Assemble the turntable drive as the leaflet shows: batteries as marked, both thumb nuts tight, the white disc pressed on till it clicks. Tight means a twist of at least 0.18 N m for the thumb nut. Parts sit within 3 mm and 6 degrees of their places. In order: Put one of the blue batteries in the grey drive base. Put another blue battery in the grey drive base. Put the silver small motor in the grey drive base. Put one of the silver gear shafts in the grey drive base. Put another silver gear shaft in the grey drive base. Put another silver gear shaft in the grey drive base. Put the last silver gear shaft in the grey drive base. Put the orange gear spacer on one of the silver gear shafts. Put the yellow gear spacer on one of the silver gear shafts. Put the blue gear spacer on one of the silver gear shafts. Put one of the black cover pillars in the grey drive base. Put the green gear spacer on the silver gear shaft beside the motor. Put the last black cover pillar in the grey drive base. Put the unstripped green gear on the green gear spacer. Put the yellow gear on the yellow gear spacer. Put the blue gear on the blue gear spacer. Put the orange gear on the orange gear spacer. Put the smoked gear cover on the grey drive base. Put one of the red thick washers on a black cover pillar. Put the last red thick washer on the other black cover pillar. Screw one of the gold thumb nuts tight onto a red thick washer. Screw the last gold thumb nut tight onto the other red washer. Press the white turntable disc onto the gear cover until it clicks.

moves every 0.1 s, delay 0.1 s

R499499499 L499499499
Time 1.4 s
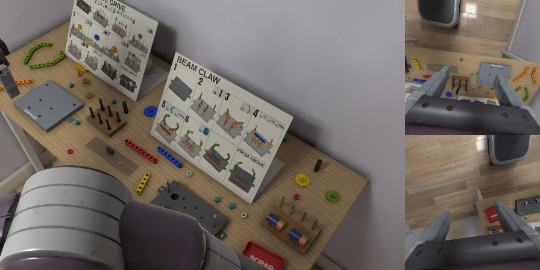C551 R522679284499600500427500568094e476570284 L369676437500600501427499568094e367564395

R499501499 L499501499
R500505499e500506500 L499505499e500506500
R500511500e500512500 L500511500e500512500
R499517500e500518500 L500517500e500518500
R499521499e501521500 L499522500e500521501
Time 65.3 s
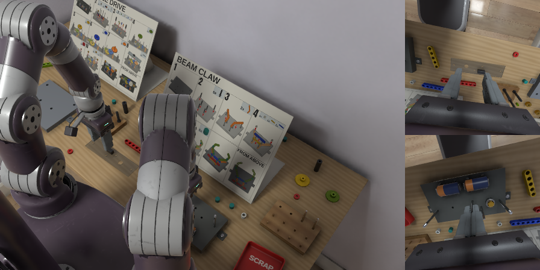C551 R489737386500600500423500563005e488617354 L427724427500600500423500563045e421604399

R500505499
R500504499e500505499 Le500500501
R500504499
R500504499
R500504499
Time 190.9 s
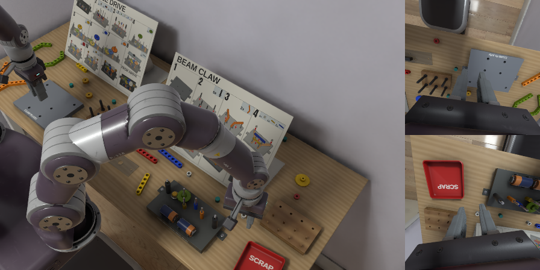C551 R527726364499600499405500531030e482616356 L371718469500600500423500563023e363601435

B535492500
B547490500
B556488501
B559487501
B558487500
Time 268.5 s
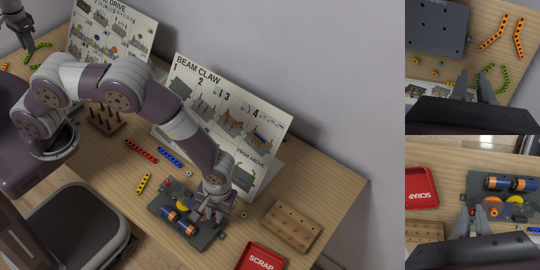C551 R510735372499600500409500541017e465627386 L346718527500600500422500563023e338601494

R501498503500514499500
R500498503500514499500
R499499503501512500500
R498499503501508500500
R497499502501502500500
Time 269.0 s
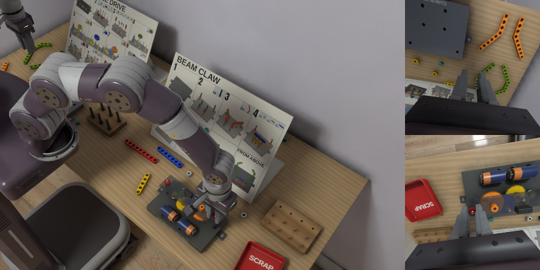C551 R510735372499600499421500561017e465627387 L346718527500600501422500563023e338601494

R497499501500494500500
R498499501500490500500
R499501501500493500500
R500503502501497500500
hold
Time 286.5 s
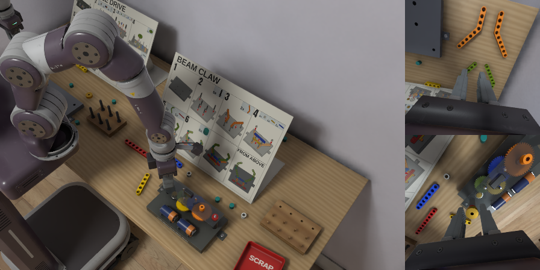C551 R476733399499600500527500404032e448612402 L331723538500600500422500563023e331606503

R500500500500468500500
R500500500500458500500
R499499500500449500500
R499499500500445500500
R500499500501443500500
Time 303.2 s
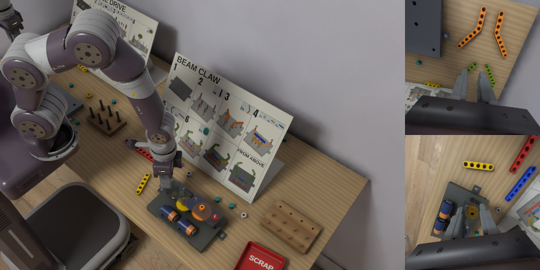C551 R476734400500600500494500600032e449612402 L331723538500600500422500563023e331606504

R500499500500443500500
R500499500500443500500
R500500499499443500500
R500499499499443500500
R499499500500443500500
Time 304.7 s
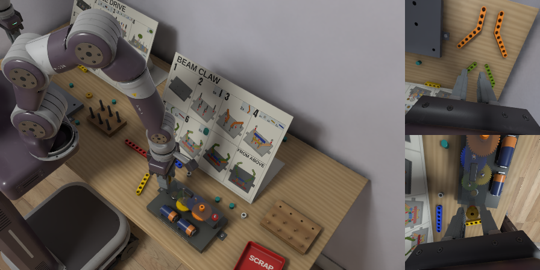C551 R476734400499600499465499406032e450612402 L331723538500600500422500563023e331606504

R499499499
hold
hold
hold
R499499500500514500500
R499499500500533499500
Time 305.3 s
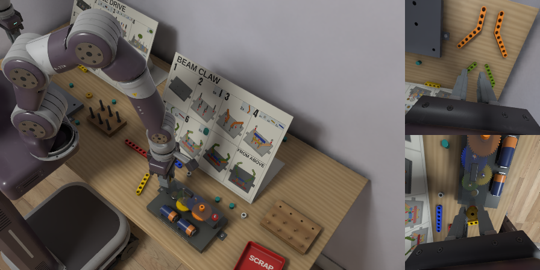C551 R476734400499600499465499406024e450612402 L331723538500600500422500563023e331606504

R499499500500547499500
R499499500500554500500
R499499500501556500500
R500499500501557500500
R500499500500557500500
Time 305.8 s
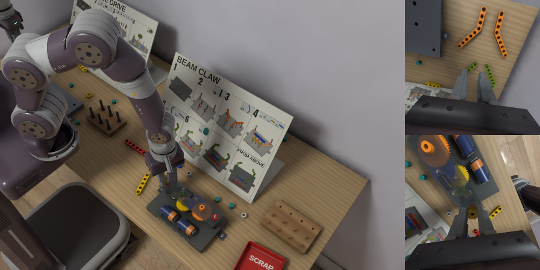C551 R476734400500600500408500461024e449612402 L331723538500600500422500563023e331606504

R500499500500557500500
R500499500500557500500
R500499500500557500500
R500499500500556500500
R500499500500558499500
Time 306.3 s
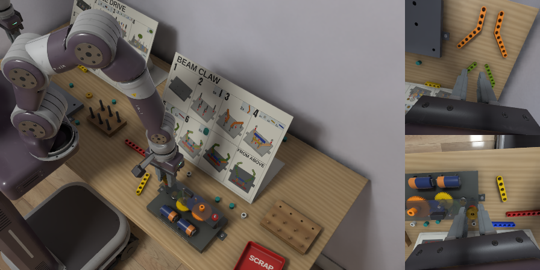C551 R476734400499600500420500560024e450612402 L331723538500600500422500563023e331606504

R500499500500558499500
R500499500500557499500
R500499500500557500500
R500499500500557500500
R500499500500557499500
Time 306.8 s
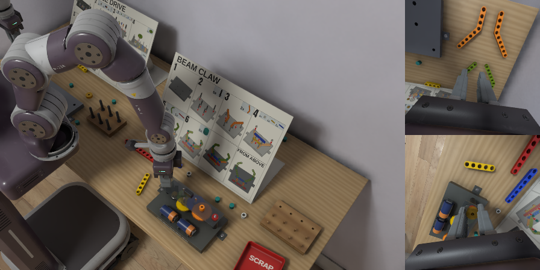C551 R476734400499600500512501599024e449612402 L331723538500600500422500563023e331606504

R500499499500557499500
R500499499500556499500
R500498499501557499500
R500498499501557499500
R500498499500558500500
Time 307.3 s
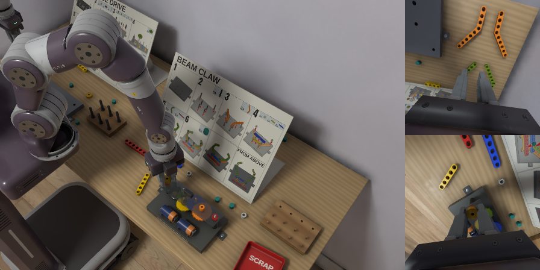C551 R476734400500600500591500540024e449612402 L331723538500600500422500563023e331606504

R500498499500558500500
R500498499500557499500
R500498499500557499500
R500498499500557500500
R500498499500554500500
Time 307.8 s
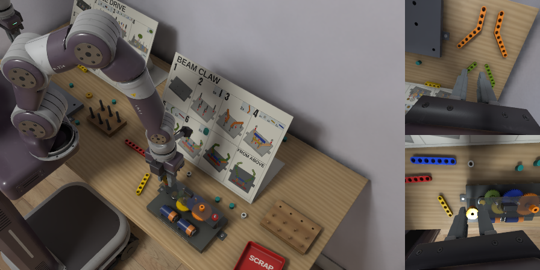C551 R476734400500600500580500441024e449612402 L331723538500600500422500563023e331606504

R500498499500550500500
R500498499499534500500
R500498499499515500500
hold
R500498499500500499500
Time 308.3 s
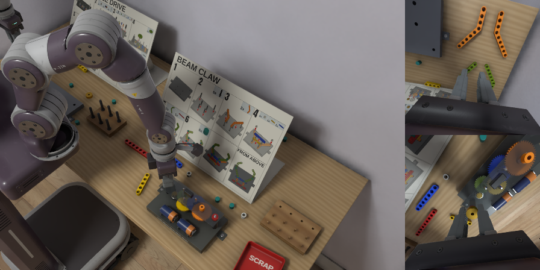C551 R476734400499600499523500403024e450612402 L331723538500600500422500563023e331606504

hold
hold
R500498499500500500514
R500498499500500500508
hold
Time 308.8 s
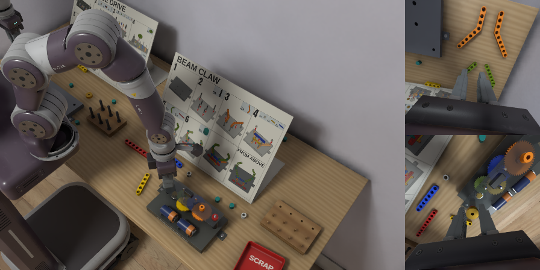C551 R476734400500600500522500402039e449612402 L331723538500600500422500563023e331606504

R499500500
hold
R499500500500494500500
R499500500500486500500
R499500500500477500500
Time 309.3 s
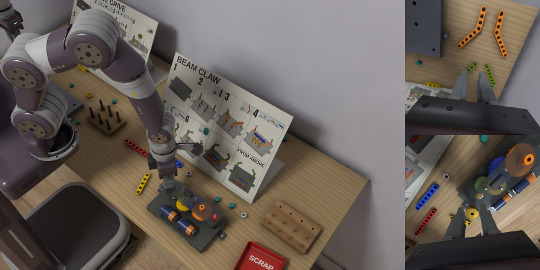C551 R476734400500600499528500404032e449612402 L331723538500600500422500563023e331606504

R499500500500468500500
R499500499500457500500
R500499499500449500500
R500499500500444500500
R500499500500443500500
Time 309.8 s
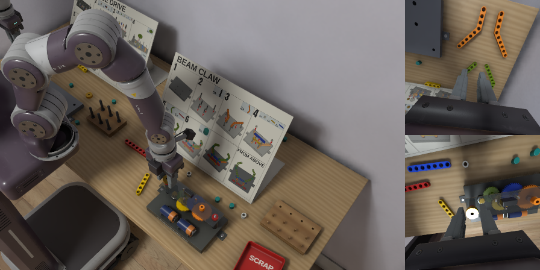C551 R476734400500600499585500447032e449612402 L331723538500600500422500563023e331606504

R499500500500444500500
R499500499500443500500
R500499500500443501500
R500499500500443501500
R500499500500443500500
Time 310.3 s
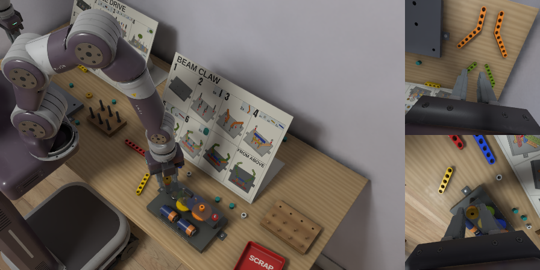C551 R476734400500600500589500546032e450612402 L331723538500600500422500563023e331606504

R499499499500443500500
R499499499500443500500
R499500500500443500500
R500500500500443500500
R500499500500443500500
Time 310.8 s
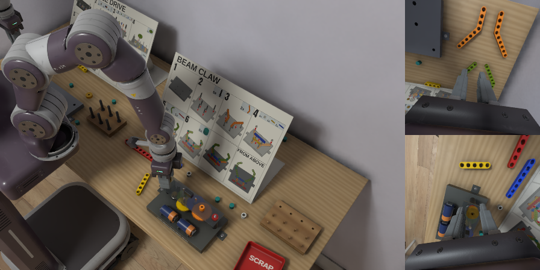C551 R476734400500600500505500600032e450612402 L331723538500600500422500563023e331606504

R500499499500443500500
R499499499499443500500
R499500500499443500500
R499500500500443500500
R500499500500443501500
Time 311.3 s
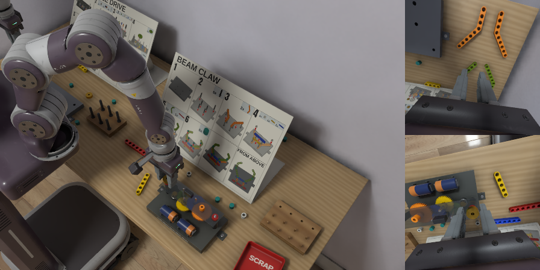C551 R476734400500600500416500554032e450612402 L331723538500600500422500563023e331606504

R500499499500443500500
R499499500500443500500
R499500500500443500500
R500499500500443500500
R500499499500443500500
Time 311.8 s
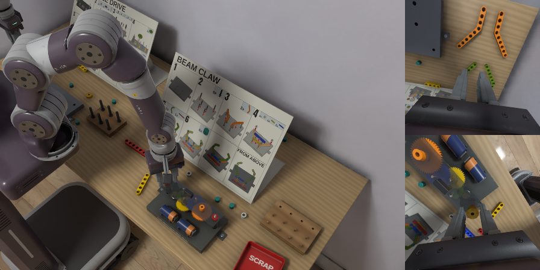C551 R476734400499600500411499455032e450612402 L331723538500600500422500563023e331606504

R499499499500448500500
R499500500500457500500
R500500500500472500500
R500499500500488500500
hold
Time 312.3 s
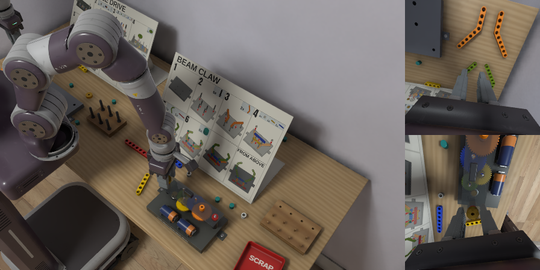C551 R476734400499600499465499406032e450612402 L331723538500600500422500563023e331606504

R499499499500500499468
hold
R499500500500501500500
hold
hold
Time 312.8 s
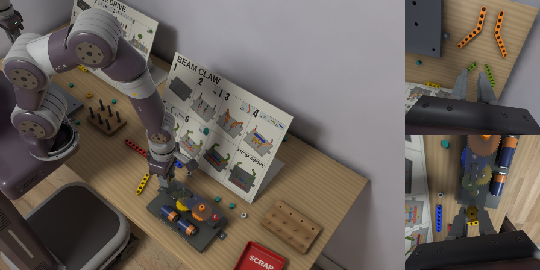C551 R476734400500600499465499406024e450612402 L331723538500600500422500563023e331606504

R499500500500514500500
R499500500500533500500
R499500500500547500500
R499500500500554500500
R500500500500556500500
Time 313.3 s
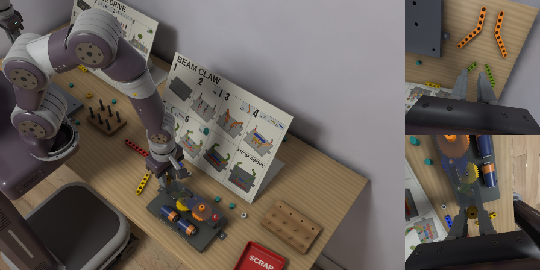C551 R476734400499600499424499435024e450612402 L331723538500600500422500563023e331606504

R500500500500556500500
R500500500500557499500
R500500500500558499500
R500499500500557500500
R500499500501557500500
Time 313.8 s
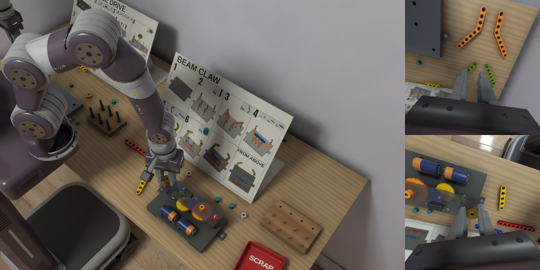C551 R476734400500600499406500533024e450612402 L331723538500600500422500563023e331606504

R500499500501557499500
R500499500500556500500
R500499500500557500500
R500499500500557500500
R500499500500557499500
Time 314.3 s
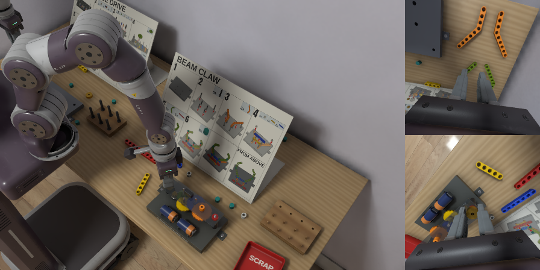C551 R476734400499600500480500598024e450612402 L331723538500600500422500563023e331606504

R500499500500557499500
R500499500500557499500
R500499499500557500500
R500499499500557500500
R500499499500557499500
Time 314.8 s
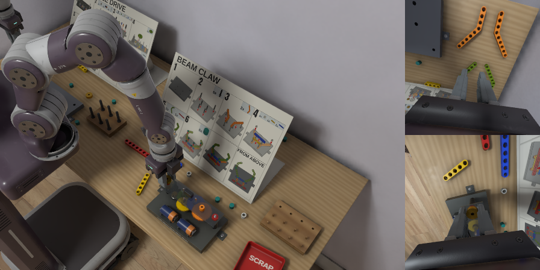C551 R476734400499600500575501566024e450612402 L331723538500600500422500563023e331606504

R500499499500557499500
R499499500500500500500
hold
hold
hold
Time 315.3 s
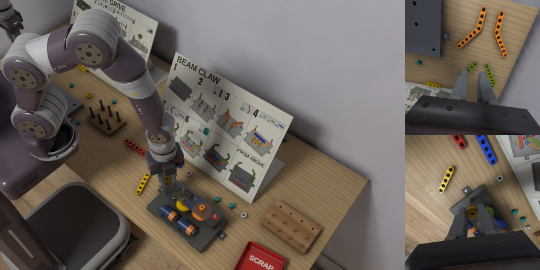C551 R476734400500600499592500540025e450612402 L331723538500600500422500563023e331606504

R500500499
hold
R500500499500503500500
R500500499500509500500
R500500499500513500500
R499500500500514500500
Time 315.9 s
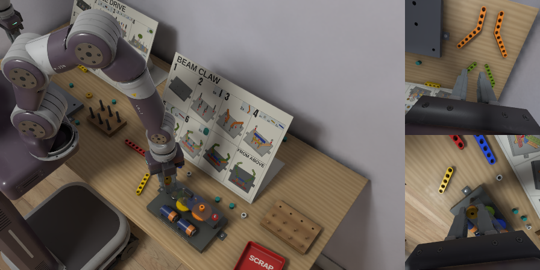C551 R476734400500600500594501535024e450612402 L331723538500600500422500563023e331606504

R499500500500512500500
R499500500500508500500
R500499500500506500500
R500499500500505500500
R500499499500505500500
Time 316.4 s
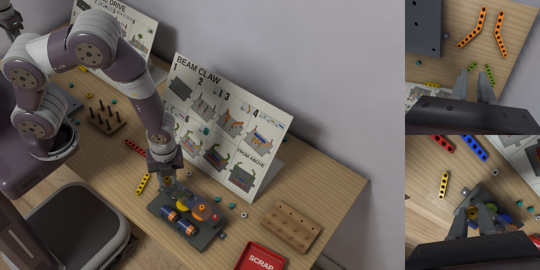C551 R476734400499600499598501518024e450612402 L331723538500600500422500563023e331606504

R500499499500505500500
R500499500500507500500
R500499500500510499500
R500499500500513499500
R500499500500514500500
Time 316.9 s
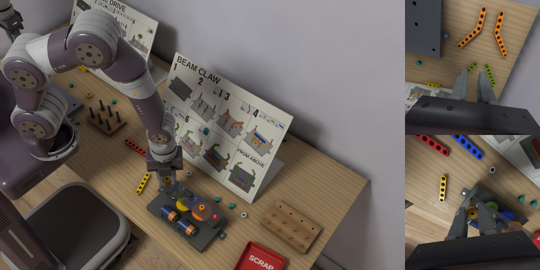C551 R476734400500600499600501506025e450612402 L331723538500600500422500563023e331606504

R500500500500511500500
hold
hold
R500500499500501500515
R500500499500501500508
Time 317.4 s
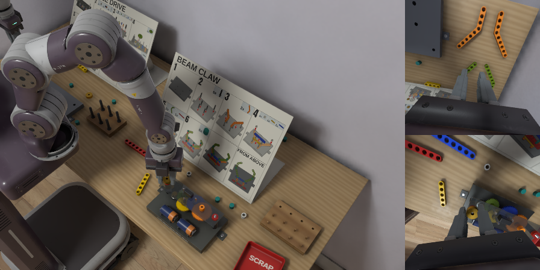C551 R476734400500600499600500492025e450612402 L331723538500600500422500563023e331606504

hold
R499499500
hold
R499499500500495500500
R500500499500487500500
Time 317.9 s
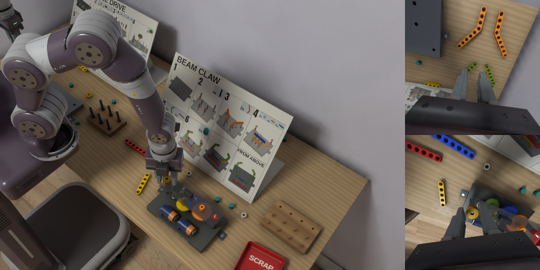C551 R476734400500600499600500491033e450612402 L331723538500600500422500563023e331606504

R500500499500484500500
R500500500500485500500
R499500500500489500500
hold
hold
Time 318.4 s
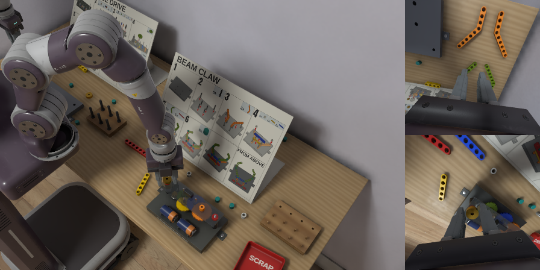C551 R476734400500600499599500515033e450612402 L331723538500600500422500563023e331606504

R500499500500500500467
hold
hold
hold
hold
R500499500500504500500
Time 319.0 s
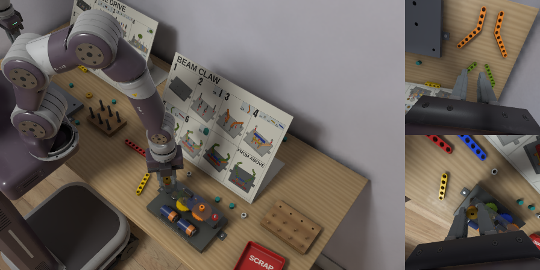C551 R476734400500600499599501516024e450612402 L331723538500600500422500563023e331606504

R500499500500509500500
R500499499500513500500
R500499499500514499500
R500499500500514499500
R500499500500514500500
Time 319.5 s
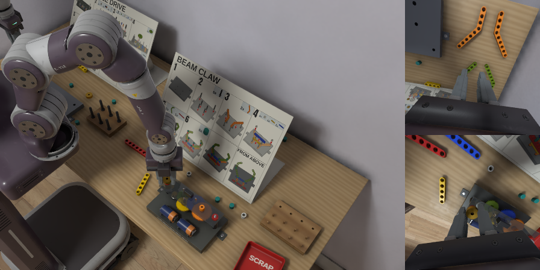C551 R476734399500600499600500500025e450612402 L331723538500600500422500563023e331606504

R500499500501514500500
R500499500501515500500
R500499500500514500500
R500499500500514500500
R500499499500510499500
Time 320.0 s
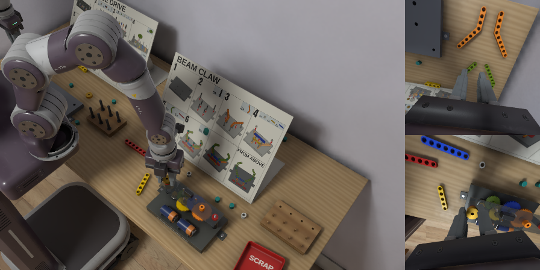C551 R476734400499600500597501475025e450612402 L331723538500600500422500563023e331606504

R500499499500505499500
hold
hold
R500500500500500500514
R500499500500500500508
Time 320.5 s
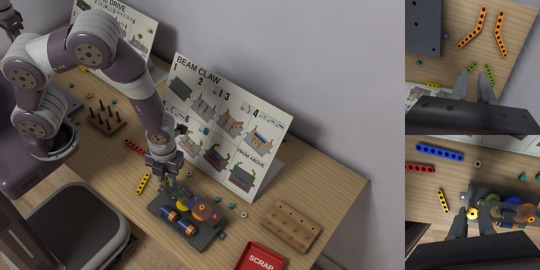C551 R476734400500600500594500466024e450612402 L331723538500600500422500563023e331606504

hold
R499499499
R499500499500498500500
R499500500500491500500
R499500500500485500500
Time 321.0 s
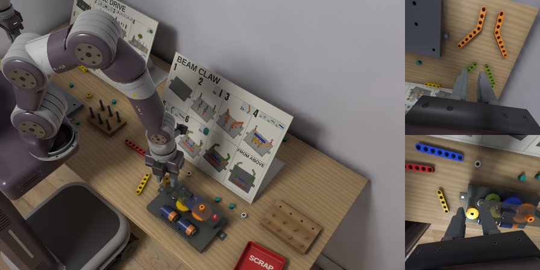C551 R476734399500600500594500467032e450612402 L331723538500600500422500563023e331606504

R499499500500484500500
R500499499500487500500
R500499499500492500500
hold
hold
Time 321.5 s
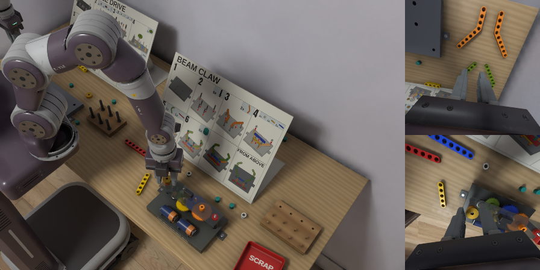C551 R476734399500600500599500489032e450612402 L331723538500600500422500563023e331606504

R499500500500501500468
hold
R500500500500500500500
hold
R500500500500501500500
R500500500500506500500
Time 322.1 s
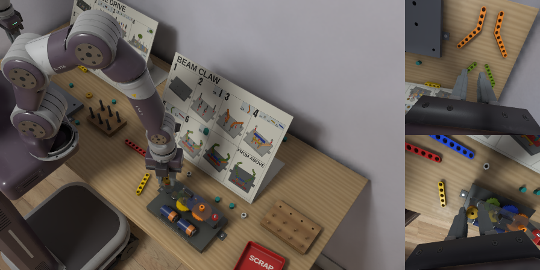C551 R476734399500600500599500489025e450612402 L331723538500600500422500563023e331606504

R500500500500511500500
R500500500500514500500
R500500500500514500500
R500499500500514499500
R500499499500514499500
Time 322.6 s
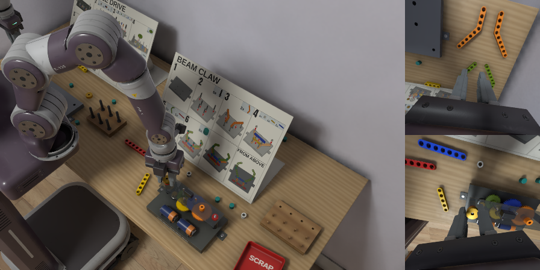C551 R476734400499600500595501470025e450612402 L331723538500600500422500563023e331606504

R500499499500514500500
R500499500500514500500
R500499500500514500500
R500499499500513500500
hold
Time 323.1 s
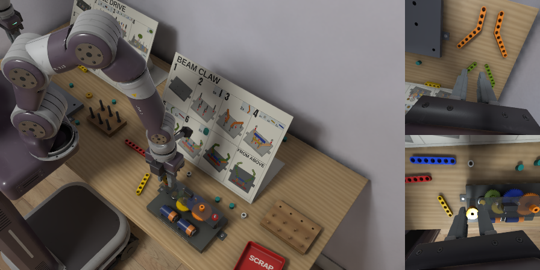C551 R476734400499600500585500447024e450612402 L331723538500600500422500563023e331606504

R500499500500503499500
hold
hold
hold
R500499500500500500514
R500499500500500500508
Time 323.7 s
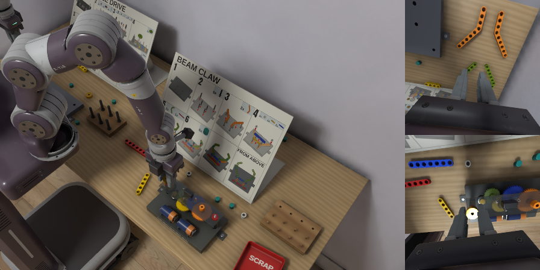C551 R476734400500600500582500443024e450612402 L331723538500600500422500563023e331606504

hold
hold
R499500499
R499500499500495500500
R499500500500488500500
R500499500500483500500
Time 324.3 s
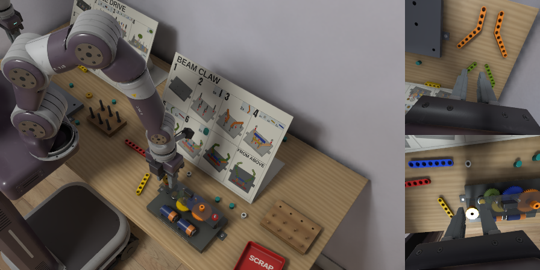C551 R476734399500600500584500445032e450612402 L331723538500600500422500563023e331606504

R500499500500483500500
R500499499500488500500
hold
hold
R499500500500500500468
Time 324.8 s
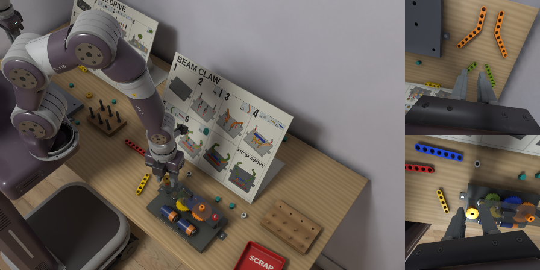C551 R476734399500600499594500466032e450612402 L331723538500600500422500563023e331606504

hold
hold
hold
hold
R500499500500503500500
R500499500500509500500
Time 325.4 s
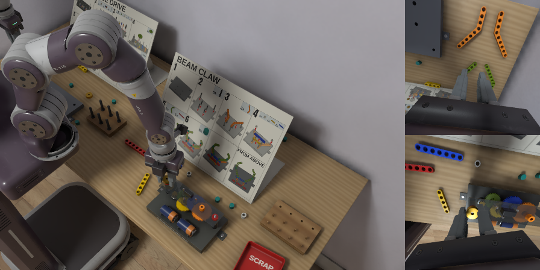C551 R476734400500600499594500465024e450612402 L331723538500600500422500563023e331606504

R500499500500513500500
R500499499500514499500
R500500499500512499500
R500500500500509500500
R500500500500506500500
